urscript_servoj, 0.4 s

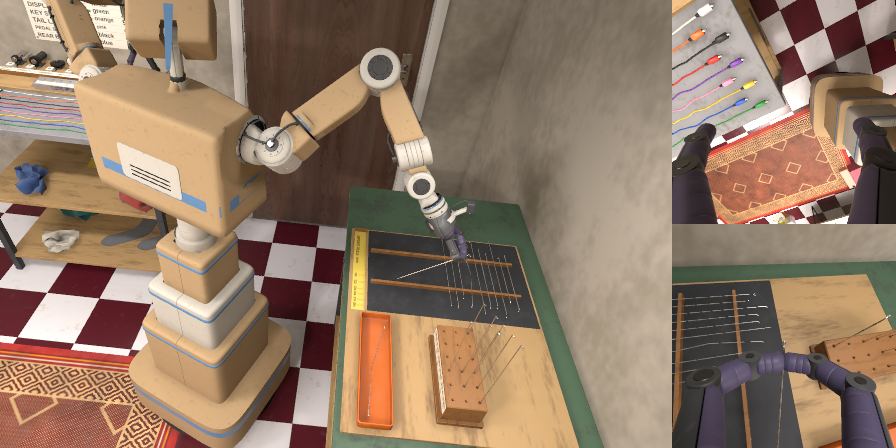R joints 135 26 103 118 22 -18 -71, 148 -759 213, 3 -68 -73, -98 -18 13, 0, tips 0 -6 130, 0 5 130. L joints -21 131 19 104 -70 34 -145, 349 468 245, 0 0 -100, -1 -100 0, 126, tips 0 75 146, 0 -74 147. Torso joints 542. Base. Camera -744 -770 1030, 68 28 -68, 46 -88 9
servoj([2.3589, 0.4482, 1.7911, 2.0614, 0.3865, -0.3149, -1.2469]) # right
rq_move(255) # right
set_thumb([0.000, -0.006, 0.130]) # right
set_index([0.000, 0.005, 0.130]) # right
servoj([-0.3697, 2.2932, 0.3242, 1.8132, -1.2192, 0.5918, -2.5342]) # left
rq_move(0) # left
set_thumb([0.000, 0.075, 0.146]) # left
set_index([0.000, -0.074, 0.147]) # left
set_torso([0.542])
set_base([0.000, 0.000, 0.0000])

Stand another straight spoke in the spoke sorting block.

servoj([2.1724, 0.3821, 1.8386, 2.1087, 0.0678, -0.4121, -0.6784]) # right
rq_move(254) # right
set_thumb([0.000, -0.003, 0.127]) # right
set_index([0.000, 0.000, 0.127]) # right
set_base([0.000, 0.000, 0.0001])
